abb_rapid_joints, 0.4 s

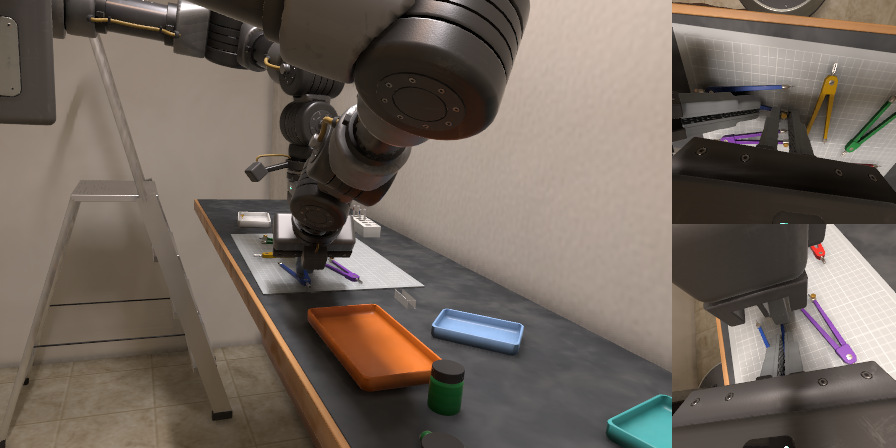R joints 72 41 -110 114 -14 -16 -109, 473 -78 18, 26 70 -67, 94 -34 0, 5. L joints 86 -7 -106 78 -74 -1 157, 491 -34 25, 1 0 -100, 31 95 0, 14. Torso joints 741. Base. Camera 105 -786 257, 50 84 -21, 87 -50 6
T_ROB_R: MoveAbsJ [72.3,41.4,-110.3,114.0,-14.5,-16.2,-109.3], vmax, fine, tool0;
T_ROB_R: g_MoveTo 4.7;
T_ROB_L: MoveAbsJ [86.4,-6.7,-105.6,78.1,-74.4,-0.8,157.1], vmax, fine, tool0;
T_ROB_L: g_MoveTo 13.7;
Set_torso [740.8];
Set_base [0.0,0.0,0.0];

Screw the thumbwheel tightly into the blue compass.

T_ROB_R: g_MoveTo 0.5;
T_ROB_L: MoveAbsJ [86.3,-6.8,-105.6,78.0,-74.4,-0.7,157.0], vmax, fine, tool0;
T_ROB_L: g_MoveTo 0.0;
